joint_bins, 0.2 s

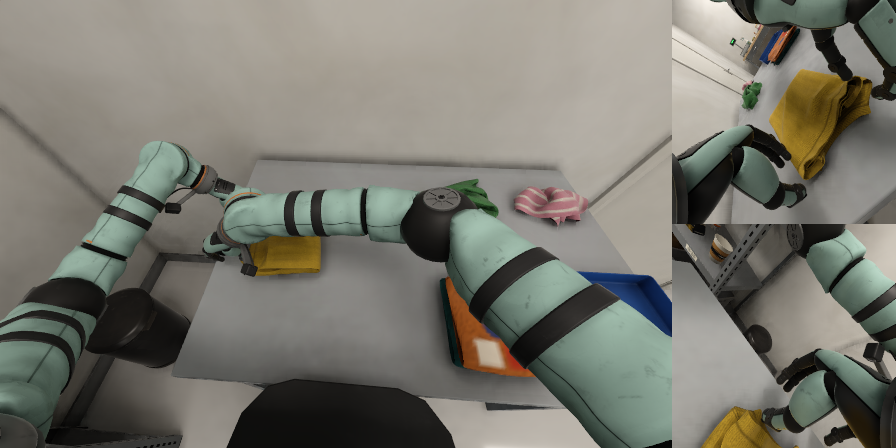R joints 93 -3 -85 63 89 -45 7, 412 271 55, 17 0 -98, -1 100 0, 33, tips 12 17 105, 18 62 105, 3 62 105. L joints 40 45 -13 81 112 -100 -42, 544 278 54, 17 1 -99, -8 100 -1, 33, tips 13 -17 104, 18 -62 105, 3 -62 105. Torso joints 231. Base. Camera 147 9 547, 60 6 -79, 8 -100 -1

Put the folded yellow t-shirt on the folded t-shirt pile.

127 132 127 133 126 129 129 127 128 124 128 128 132 128 127 131 127 128 127 127 130 126 129 130 125 128 131 128 128 125 128 128 124 128 128 128 128 128
